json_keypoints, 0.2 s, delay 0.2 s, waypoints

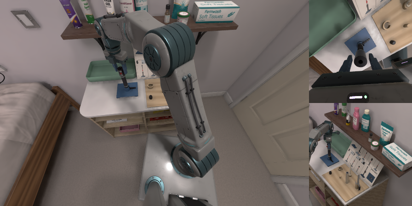R 460 415 885, 0 0 -100, -28 -96 0, 51. Camera -8 159 1305, 53 6 -84, 12 -99 0
{"arm": {"points": [459.5, 415.0, 1005.1, 469.9, 449.1, 885.1, 450.3, 380.6, 885.1]}}

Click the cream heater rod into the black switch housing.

{"arm": {"points": [460.7, 411.9, 1044.8, 471.2, 446.2, 924.9, 451.0, 377.9, 924.7]}}
